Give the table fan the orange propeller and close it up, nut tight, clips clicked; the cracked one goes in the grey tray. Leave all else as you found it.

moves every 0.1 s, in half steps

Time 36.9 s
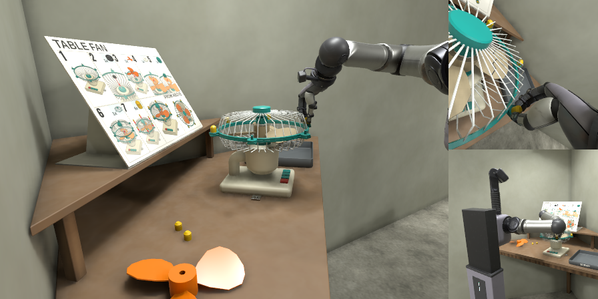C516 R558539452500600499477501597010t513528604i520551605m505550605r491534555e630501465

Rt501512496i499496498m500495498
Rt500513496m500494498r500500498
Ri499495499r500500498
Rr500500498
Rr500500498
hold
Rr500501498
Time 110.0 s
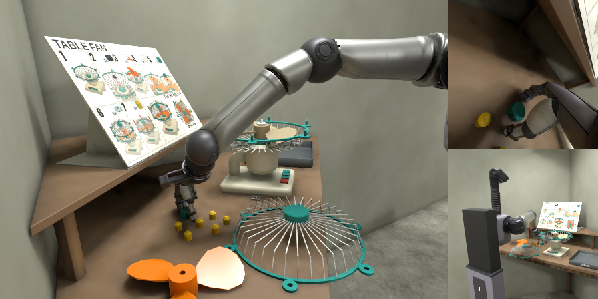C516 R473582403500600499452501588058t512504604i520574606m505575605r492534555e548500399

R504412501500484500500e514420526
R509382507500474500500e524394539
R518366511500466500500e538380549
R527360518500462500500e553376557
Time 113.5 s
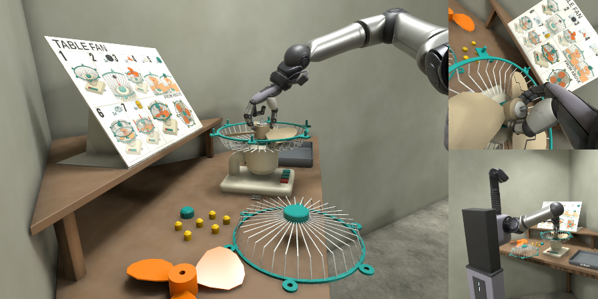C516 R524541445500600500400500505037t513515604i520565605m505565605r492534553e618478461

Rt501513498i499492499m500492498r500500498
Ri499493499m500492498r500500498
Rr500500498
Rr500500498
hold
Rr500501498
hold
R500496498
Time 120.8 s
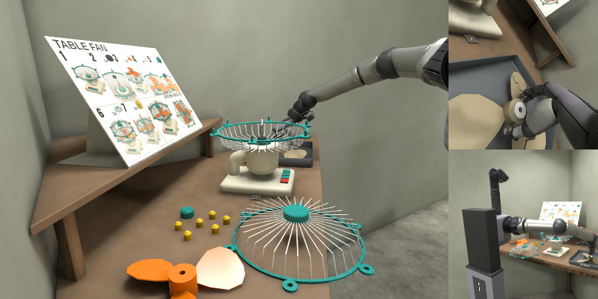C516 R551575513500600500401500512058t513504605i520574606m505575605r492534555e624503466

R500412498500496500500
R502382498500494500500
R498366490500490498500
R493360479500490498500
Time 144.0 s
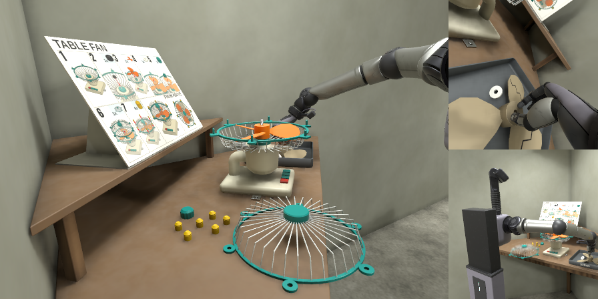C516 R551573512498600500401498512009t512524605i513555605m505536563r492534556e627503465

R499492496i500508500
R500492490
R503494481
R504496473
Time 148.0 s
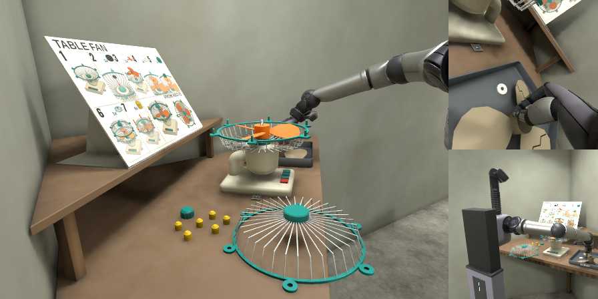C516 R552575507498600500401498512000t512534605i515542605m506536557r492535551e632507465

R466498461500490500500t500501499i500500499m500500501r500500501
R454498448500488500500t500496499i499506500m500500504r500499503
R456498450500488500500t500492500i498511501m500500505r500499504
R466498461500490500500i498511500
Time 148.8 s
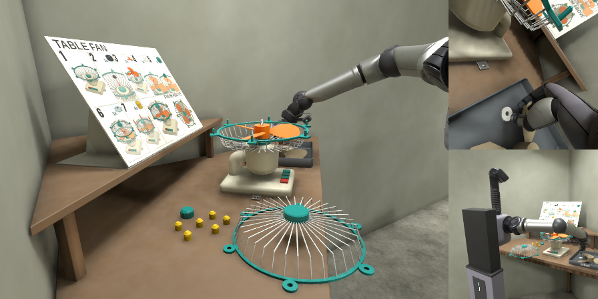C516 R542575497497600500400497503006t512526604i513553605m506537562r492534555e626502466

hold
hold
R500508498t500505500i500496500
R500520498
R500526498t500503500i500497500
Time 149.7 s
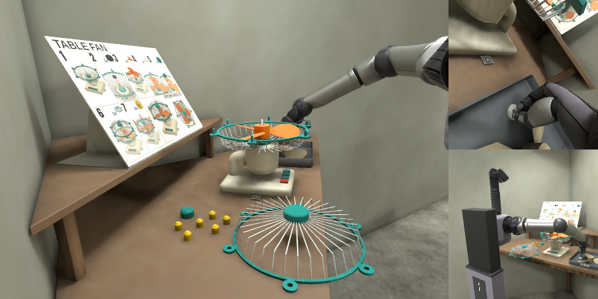C516 R542581497497600500400497503000t513532604i514547605m505537562r492534555e622501466

Rt500499500i500501500m500500501r500500501
Rt500501500i500499500m501500500r500500501
Rt500502499i500497499m500500498r500501498
Rr500500497
Rt500497501i500502501m500500501r500500501
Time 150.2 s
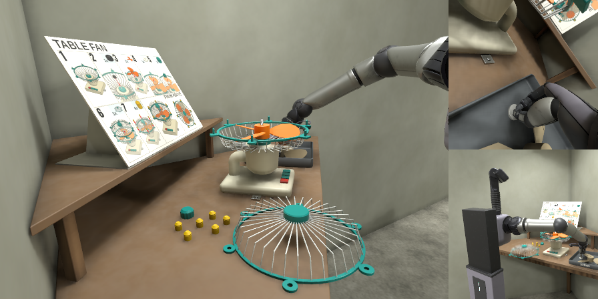C516 R542581497497600500400497503000t513534603i514544604m505537560r492534553e622502466

R502500498m500500502
hold
Ri500502501m500500501
Rt500498501i499502500
hold
Rt500498501i499502500
Rt500497501
Ri500499500
Ri500499500
hold
Rt500497501
R505500491
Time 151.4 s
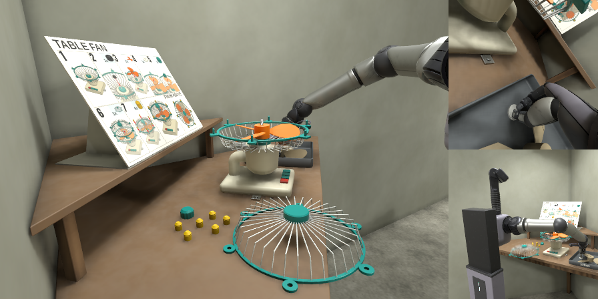C516 R542581497497600500400497503000t513532604i513547605m505537562r492534555e622502466

R506500485t500496501
R509500480
R509500478
R509500478
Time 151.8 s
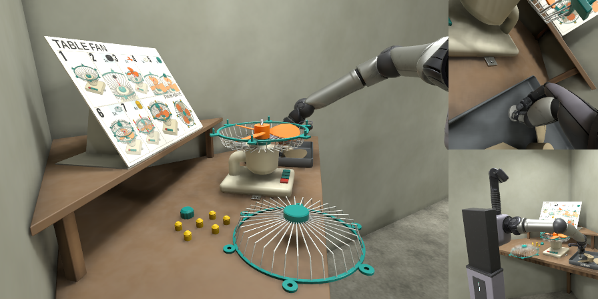C516 R543581495497600500400497503000t512530605i513547605m505537562r492534555e625502466

R509500478t500498500
R505500483
Rt500500499
Rt500502499
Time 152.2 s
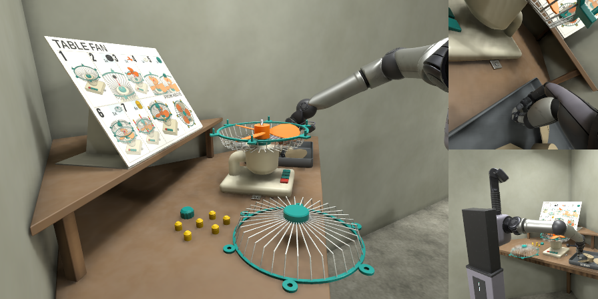C516 R544581492497600500400497503001t512529605i513547605m505537562r492534555e628503465

hold
Rt500502500
hold
R500494498t500491500i499511500
R500488498t500484500i499516500
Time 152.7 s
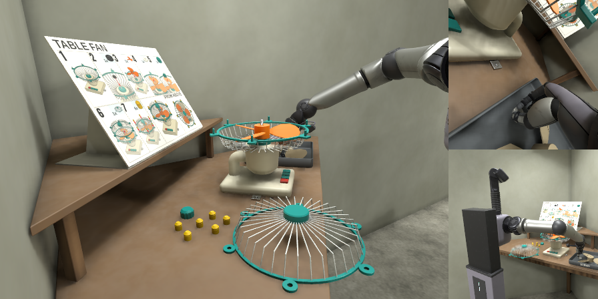C516 R544581492497600500400497503005t512527604i513552605m505537562r492534555e628503465

R500478498
R500466498
R502462498
R500460498
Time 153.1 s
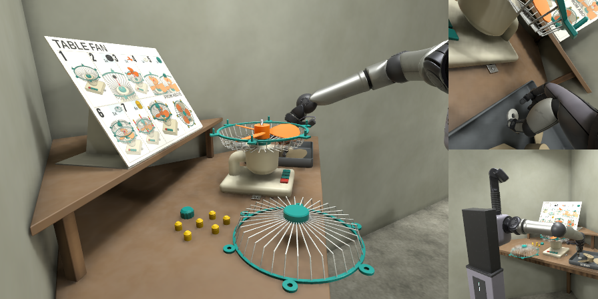C516 R544576492497600500400497503022t512515604i512563605m505537562r492534555e631506465

R500468498
R500480498
hold
hold
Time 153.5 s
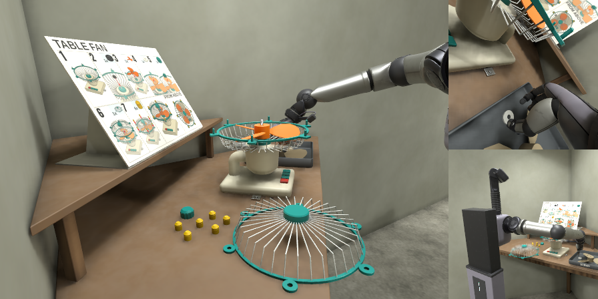C516 R544573492497600500400497503023t512515604i512563605m505537562r492534555e633508464

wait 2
Rt500497501i500504501
Rt500490501i500512501
Rt500481500i500520499
Rt500479499i500520498
Rt501484498i501514498
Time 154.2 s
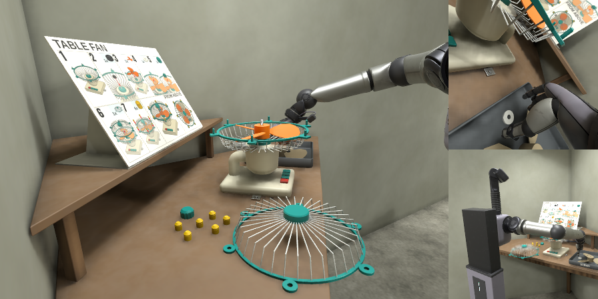C516 R544573492497600500400497503049t512498605i512583605m505537562r492534555e633508464

hold
Rt500497499
hold
hold
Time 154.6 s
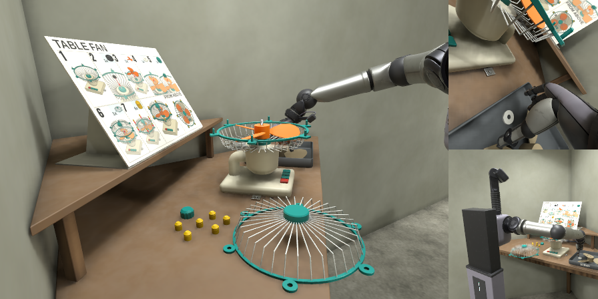C516 R544573492497600500400497503060t513490603i513589604m505537562r492534555e633508464

R499498506500516500500t500506501i499494501
R496500513500530500500t500510499i499487496
R496506515500544500500t500514493i499485489
R496512513502546502500t500514487i500487487
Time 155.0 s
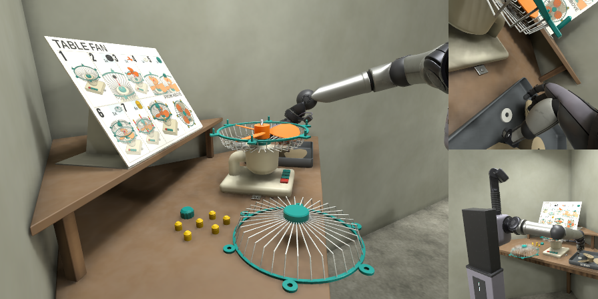C516 R544573494498600500402498521039t513503600i512573597m505537562r492534555e633509464

R497520507502540502500t500510488i501490491
R498524502500530502500t500510493i500497497
R500518498500518500500t500503497i501497499
R500508498500510500500t500504499i500499499
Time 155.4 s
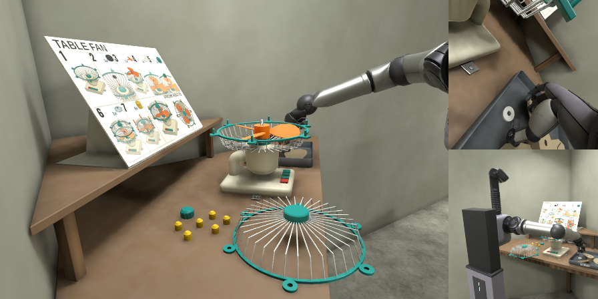C516 R543577495497600501407497537026t513513591i513566591m505537562r492534555e633508464

Ri500497499m500500499r500500499
Rt500501500i500498500m499500500r500499500
Rm500500499r500500499
Rt500502500i500497500m500500498r500500498
Rt500499500i500499500m500500501r500500501
Rt500503500i500497500m500500499r500500499
Rt501500500i500501500m500500501r500500501
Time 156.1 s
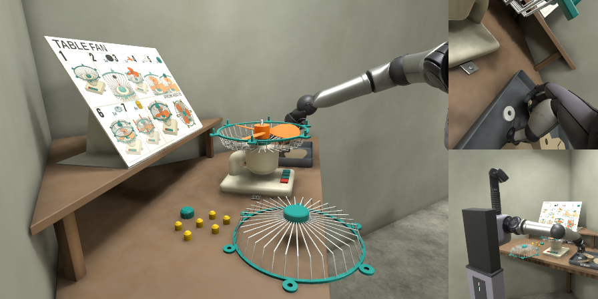C516 R543577495497600501407497538021t513515590i514562591m505537561r492534554e633508464

Rm500500501r500500501
hold
hold
R502514498
R502528498
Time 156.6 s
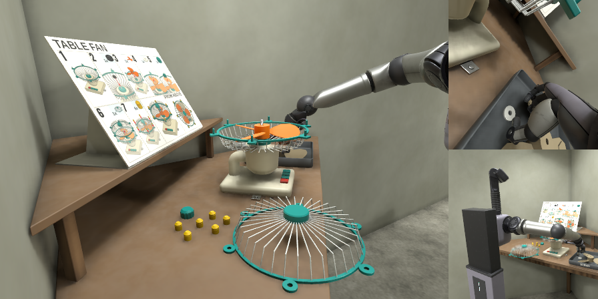C516 R544578495497600501407497538023t514515590i514563591m505536562r492534556e633508464

R502536498
R500536498
R499530496
R500526498
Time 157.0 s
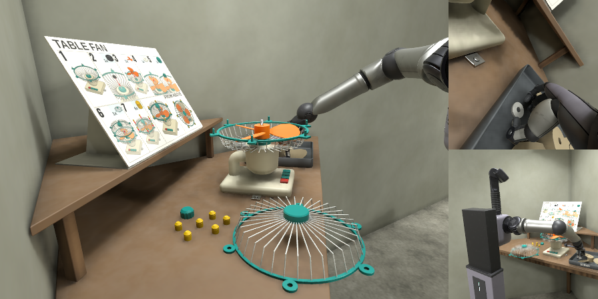C516 R544584495497600501407497538023t514515590i514564591m505536562r492534556e628503465

R500516498
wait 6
R502500498
hold
Rt500500501
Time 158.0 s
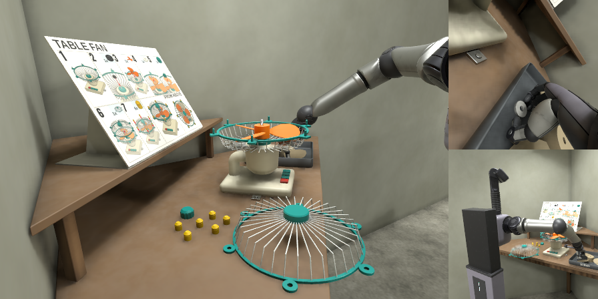C516 R544586495497600501407497538022t514515590i514564591m505536562r492534556e626502466

R500500498t499500501
Rt499499501
hold
R500502498
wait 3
Rt501504500i500495500
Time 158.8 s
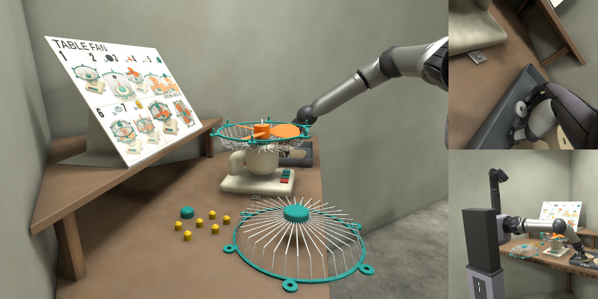C516 R544586495497600501407497538022t513515590i514563591m505536562r492534556e625502466

hold
Rt501504500
R500500500t501503500i501495500
hold
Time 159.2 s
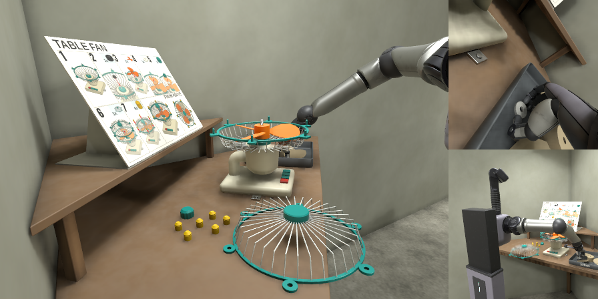C516 R544586495497600501407497538015t514519590i514557591m505536562r492534556e625502466

Rt501503500i501495500
R500500498t500499500i500499500
Rt500501500i500498499m500500498r500500498
Rm500500497
Rt500504499i500497499r500500497
Rm500500497
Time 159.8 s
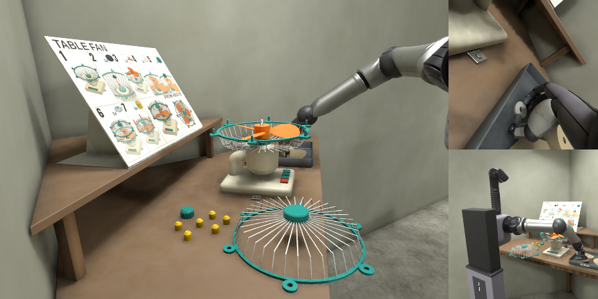C516 R544586495497600501407497538013t514520590i514556591m505537560r492534553e626502466

Rr500500498
Ri501496499m500500497r500500498
hold
R500502498
Rr500501499
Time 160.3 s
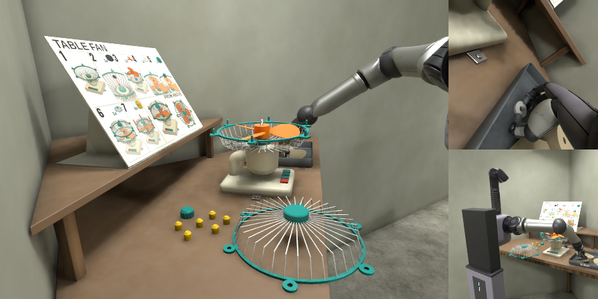C516 R544586495497600501407497538013t514521590i515557591m505537556r492534551e626502466

hold
R500500498
R500496498
R500490498
R500482498
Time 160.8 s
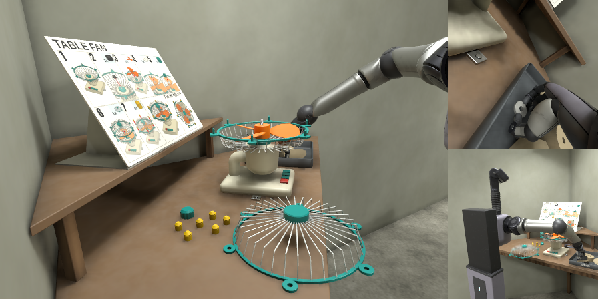C516 R544585495497600501407497538013t514521590i515557592m505537556r492535550e626503466

R500476498
R500474498
R500474498
R500476498
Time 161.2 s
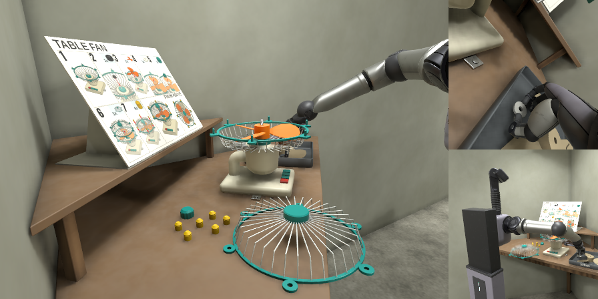C516 R544581495497600501407497538013t514521590i515557592m505537556r492535550e630505465

R500474498
R500474498
R500476498
R500482498
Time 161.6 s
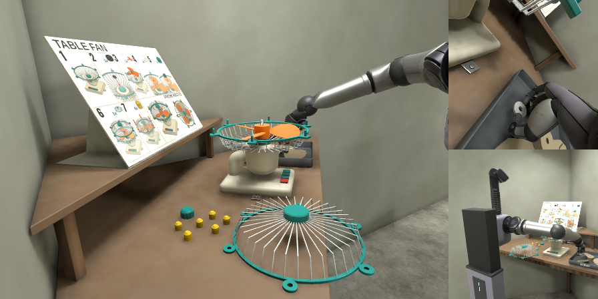C516 R544578495497600501407497538013t514521590i515557592m505537556r492535550e633508464

hold
hold
hold
hold
R500490498
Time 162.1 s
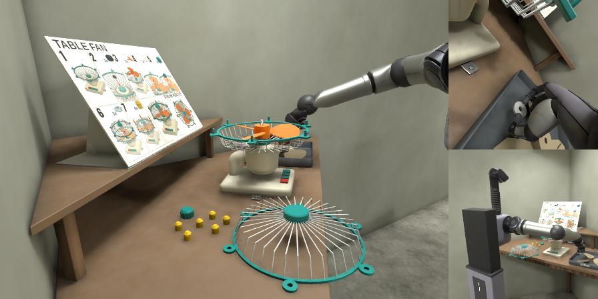C516 R544577495497600501407497538013t514521590i515557592m505537556r492535550e634509464

R500482498
R500474498
R500472498
R500466502500498500500
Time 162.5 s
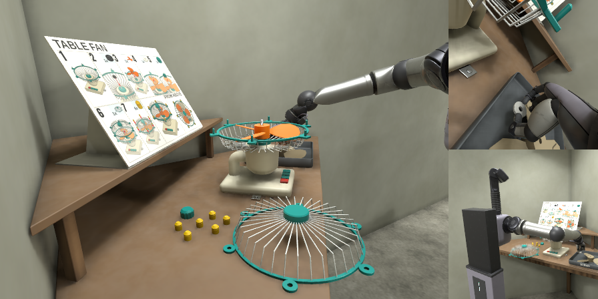C516 R544573495497600501407497538013t514521590i515557592m505537556r492535550e635511464

R503460508500496500500
R509458521500494500500
R515464534
R519476546500494500500
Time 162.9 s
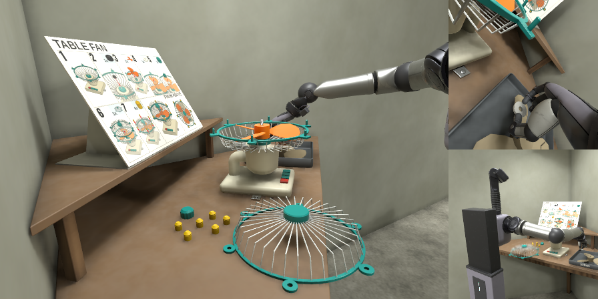C516 R545567499497600501406497535013t514521590i515557592m505537556r492535550e637513463

R520490552
R520502554500494500500
R522510553502494500500
R522516551502494500500t499501500r500501499
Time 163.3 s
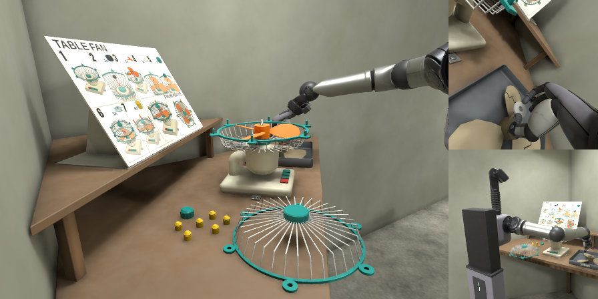C516 R548567507497600500405497532013t514521590i515557592m505537556r492535550e635511463

R521522547
R516528538500496500500
R510530525502498500500
R504520514
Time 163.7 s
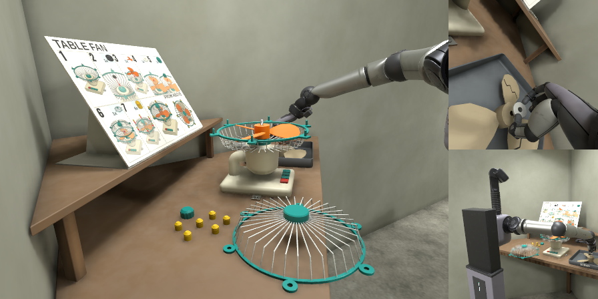C516 R551572514497600501404497529013t514521591i515556592m505537556r492536549e630505465

hold
hold
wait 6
R501498496
hold
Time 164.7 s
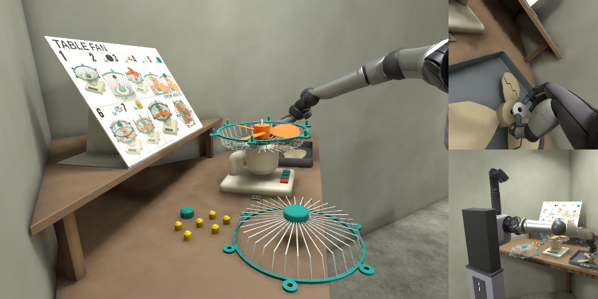C516 R552573515497600501405497530013t514521591i515556592m505537556r492536549e629504465

hold
hold
R501506496
R501514494
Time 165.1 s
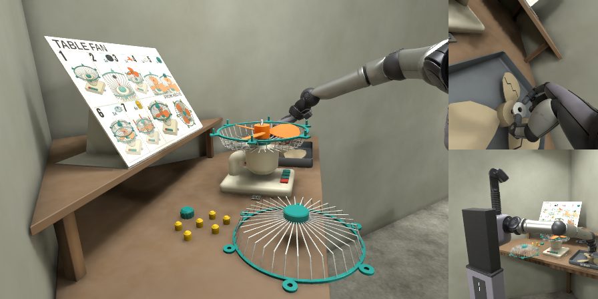C516 R552573515497600501405497530013t514521591i515556592m505537556r492536549e629504465

R503518493
R501516494
R501510496
hold
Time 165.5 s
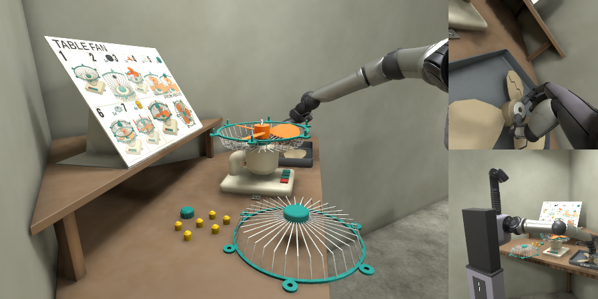C516 R552576514497600501405497530013t514521591i515556592m505537556r492536549e628503465

Rt501502498
hold
hold
hold
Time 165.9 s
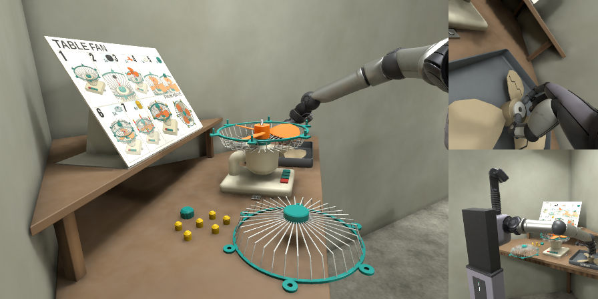C516 R552576514497600501405497530013t515521590i515556592m505537556r492536549e628503465

Rt500501500i500497499
Ri500499500
Rt500499500i500501500
Rt500497500i500502500
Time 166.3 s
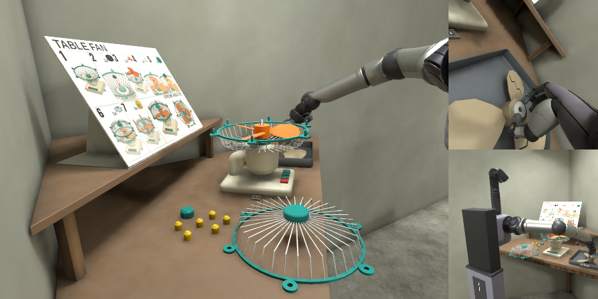C516 R552576514497600501405497530013t515521591i515557592m505537556r492536549e628503465

Rt500496500i500504500
Rt499495500i499505500
Ri499506500m500500503r500499503
Ri499504500m500500504r500499504
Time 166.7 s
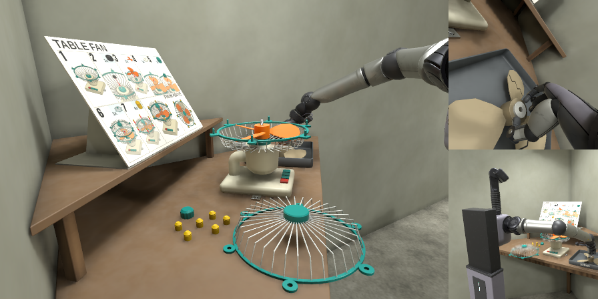C516 R552577514497600501405497530022t514515591i514563592m505536558r492535551e628503465

Rm500500505r500499504
Rr500499503
Rr500499502
Rr500500502
hold
R500496498
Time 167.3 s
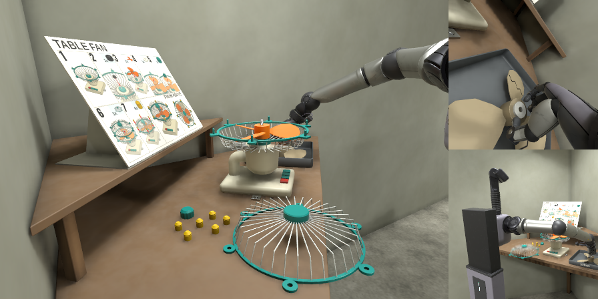C516 R552576514497600501405497530023t514515591i513564592m505536562r492534555e628503465

R500492498
R500482498
R499472496
R499462496m500500501
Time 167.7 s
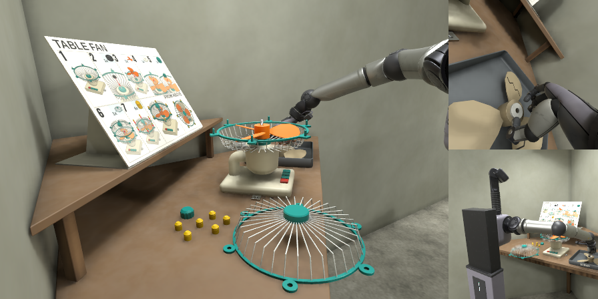C516 R552574514497600501405497530023t514515591i513564592m505536562r492534556e630504465

R499458496
R502468498
hold
hold
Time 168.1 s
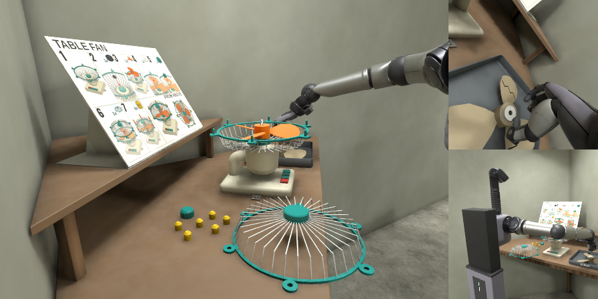C516 R552569514497600501405497530023t514515591i513564592m505536563r492534556e633508464

R500496498
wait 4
Rt500498503i499503504
Rt500492510i498510511
Rt501483513i499519512
